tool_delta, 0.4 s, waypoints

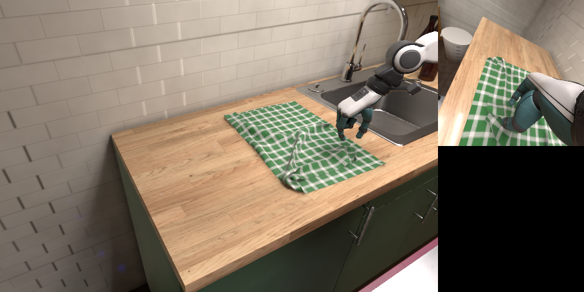R 376 470 721, 12 99 0, -99 12 -6, 17, tips 15 25 125, 15 69 125, 7 43 74, -10 40 66. Camera 555, 0 57 82, 100 0 0

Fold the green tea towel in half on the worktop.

R485475508502500505499t500500500i500500500m500501500r500500500
